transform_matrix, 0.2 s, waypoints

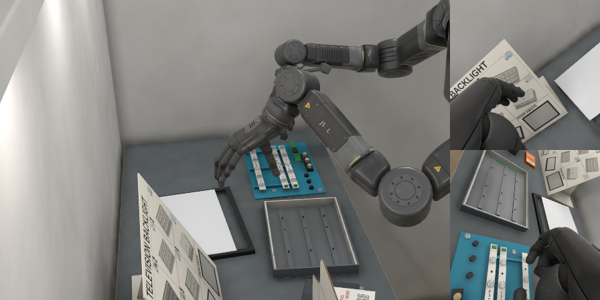R 406 -353 924, -1 -2 -100, 41 91 -2, 23, tips 16 18 107, 17 68 108, 6 44 75, -10 40 67, -21 39 60. L 553 63 1053, 0 0 -100, -100 0 0, 96, tips 15 12 123, 21 -106 124, 4 -106 125, -13 -107 122, -28 -104 102. Base. Camera 685 1439 1827, -5 -89 -46, -99 9 -5
right matrix: -0.912 0.410 -0.011 0.406 0.410 0.912 -0.022 -0.353 0.001 -0.024 -1.000 0.924; gripper: 0.023; thumb: 0.016 0.018 0.107; index: 0.017 0.068 0.108; middle: 0.006 0.044 0.075; ring: -0.010 0.040 0.067; little: -0.021 0.039 0.060
left matrix: 0.000 -1.000 -0.002 0.553 -1.000 0.000 0.002 0.063 -0.002 0.002 -1.000 1.053; gripper: 0.096; thumb: 0.015 0.012 0.123; index: 0.021 -0.106 0.124; middle: 0.004 -0.106 0.125; ring: -0.013 -0.107 0.122; little: -0.028 -0.104 0.102
base: 0.000 0.000 0.000

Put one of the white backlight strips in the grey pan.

right matrix: -0.987 0.160 -0.004 0.402 0.160 0.987 -0.027 -0.353 0.000 -0.027 -1.000 0.889; gripper: 0.011; thumb: 0.017 0.028 0.105; index: 0.018 0.063 0.106; middle: 0.006 0.043 0.075; ring: -0.010 0.040 0.066
left matrix: 0.000 -1.000 -0.002 0.553 -1.000 0.000 0.001 0.063 -0.001 0.002 -1.000 1.053
